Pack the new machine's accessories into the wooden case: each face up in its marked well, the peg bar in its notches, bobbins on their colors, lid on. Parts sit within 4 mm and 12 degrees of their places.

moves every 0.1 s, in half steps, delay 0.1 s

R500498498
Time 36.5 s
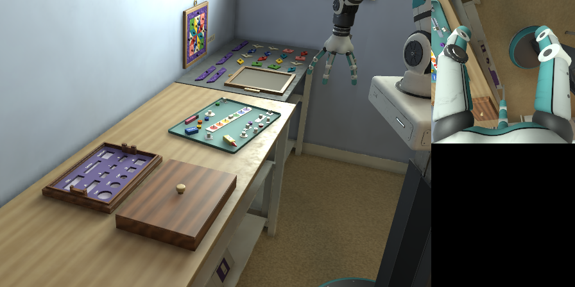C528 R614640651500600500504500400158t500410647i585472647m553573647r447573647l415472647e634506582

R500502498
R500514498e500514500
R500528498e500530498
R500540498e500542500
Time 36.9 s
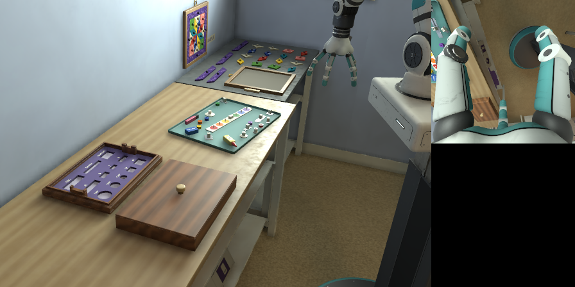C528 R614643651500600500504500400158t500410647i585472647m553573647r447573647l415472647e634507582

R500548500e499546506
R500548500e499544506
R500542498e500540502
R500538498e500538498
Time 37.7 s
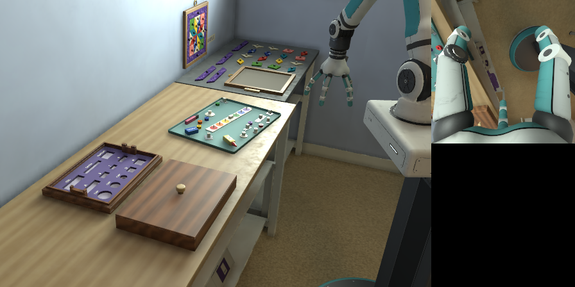C528 R614662651500600500504500400158t500410647i585472647m553573647r447573647l415472647e634525583

R500538498e500540500
R500536498e500540498
R500528500e501538492
R500516500e501524492
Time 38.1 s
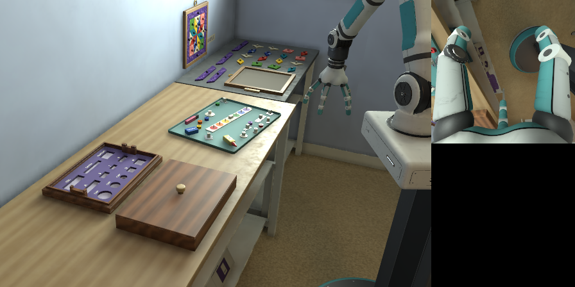C528 R614671651500600500504500400158t500410647i585472647m553573647r447573647l415472647e634534583

R500504498
hold
hold
hold
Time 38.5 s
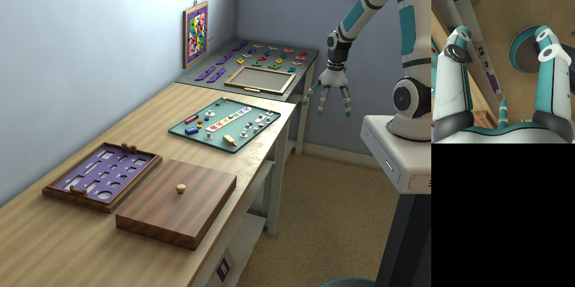C528 R614672651500600500504500400158t500410647i585472647m553573647r447573647l415472647e634538582

hold
B502499498
B509495490
B520490480
B530484470
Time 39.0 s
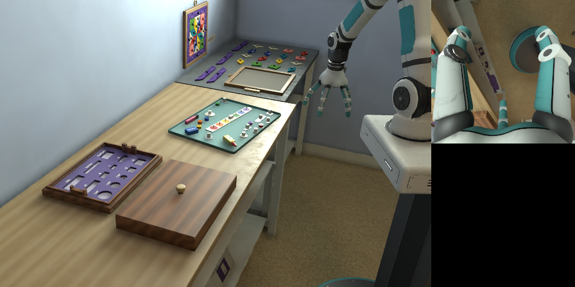C528 R614672652500600500503500400158t500410647i585472647m553573647r447573647l415472647e633538583

B538479461
B544475454
B548472449
B550471446
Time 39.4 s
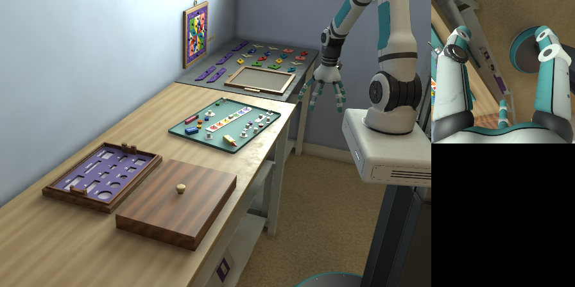C528 R610672665500600500491500400158t500410647i585472647m553573647r447573647l415472647e622538594

B551471446
B550471447
B546473451
B541477457
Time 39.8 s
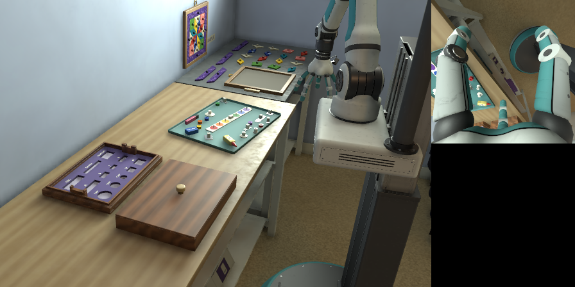C528 R608672685500600500475500403158t500410647i585472647m553573647r447573647l415472647e608538613

B534482464
B525486473
B515492483
B506497494
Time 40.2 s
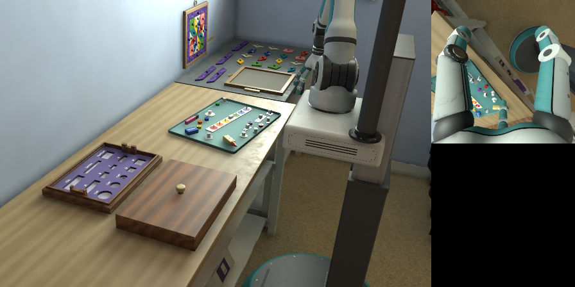C528 R609672699500600500465500406158t500410647i585472647m553573647r447573647l415472647e601538626

hold
hold
hold
hold
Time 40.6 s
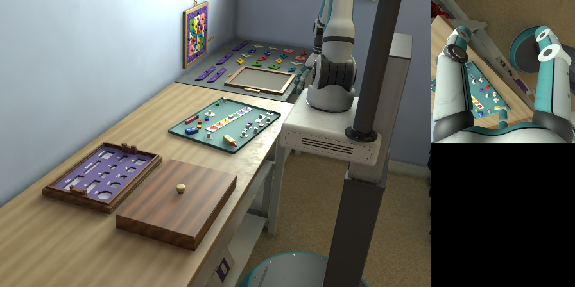C528 R610672699500600500463500407158t500410647i585472647m553573647r447573647l415472647e600538628

hold
hold
R498498498
R490494499500498500500t500504500i496501500m498497500r502497500l504501500
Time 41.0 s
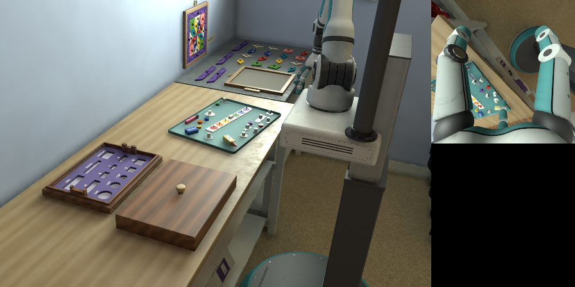C528 R609672699500600500464500407158t500410647i585472647m553573647r447573647l415472647e600538628

R478490497500496500500t500507500i493502500m496494500r504494500l507502500
R458496496500494500500t500510500i491503500m494492500r506492500l509503500
R438508494500490500500t500510500i491503500m494492500r506492500l509503500
R419520489500488500500t500508500i490503500m494492500r506492500l510503500
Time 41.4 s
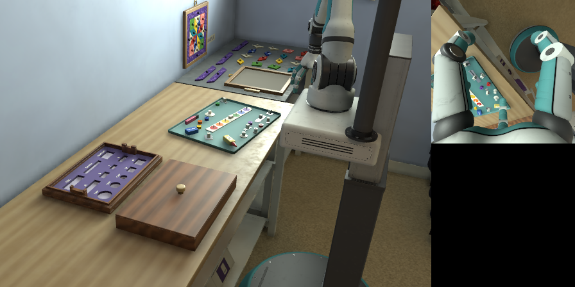C528 R603671699500600500467500406145t500419647i577475647m547565647r453565647l423475647e598537627

R404528481500486500500t500506500i490503500m494492500r506492500l510503500
R395536474500484500500t500505500i490504500m494491500r506491500l510504500
R389540467500484502500t500506500i490504500m494491500r506491500l510504500
R391542459500484502500t500507500i490504500m494491500r506491500l510504500
